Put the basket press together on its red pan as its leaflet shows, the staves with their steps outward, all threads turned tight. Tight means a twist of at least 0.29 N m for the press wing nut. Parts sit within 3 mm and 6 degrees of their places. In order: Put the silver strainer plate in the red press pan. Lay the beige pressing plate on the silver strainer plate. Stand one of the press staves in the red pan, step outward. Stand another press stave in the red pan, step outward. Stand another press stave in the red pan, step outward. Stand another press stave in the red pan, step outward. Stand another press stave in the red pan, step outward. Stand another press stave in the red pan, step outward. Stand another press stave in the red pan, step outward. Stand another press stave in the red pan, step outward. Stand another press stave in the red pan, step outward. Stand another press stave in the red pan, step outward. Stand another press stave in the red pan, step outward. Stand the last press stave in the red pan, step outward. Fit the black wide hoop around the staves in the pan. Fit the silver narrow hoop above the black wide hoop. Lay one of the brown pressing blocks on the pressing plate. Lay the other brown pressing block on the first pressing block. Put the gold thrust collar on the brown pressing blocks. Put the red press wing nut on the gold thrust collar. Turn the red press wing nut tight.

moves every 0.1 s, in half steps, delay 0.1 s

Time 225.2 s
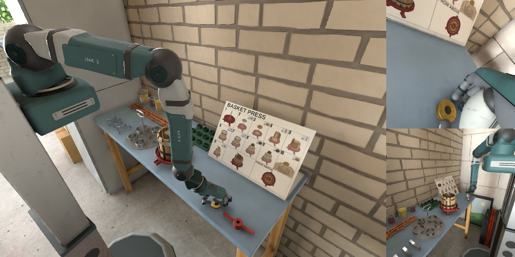C533 R510677379500600500599500489022t516521606i517572607m506544574e477537379

Rt501502500i501495500
Rt500501500i500495500
Rt500499500i500499500
Rt499501499i500498499m500500497
Rt500502499
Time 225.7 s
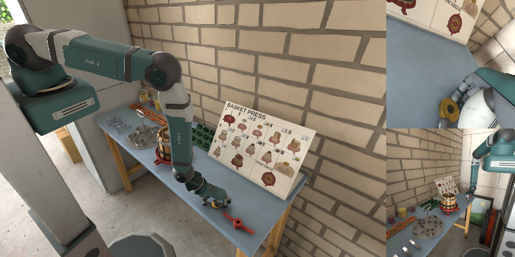C533 R510678379500600500599500489020t517521606i517569607m506544573e477538379

Rt500504499i500496499m500500497
Rm500500497
Rm500500497
Rm500500497
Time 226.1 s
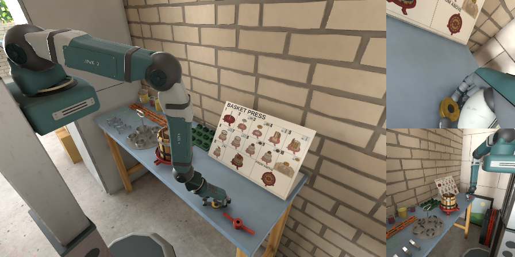C533 R510678379500600500599500489019t517523606i517569607m506544569e477538379

Rm500500497
R500502500
Rm500500497
R500498500
R500480500
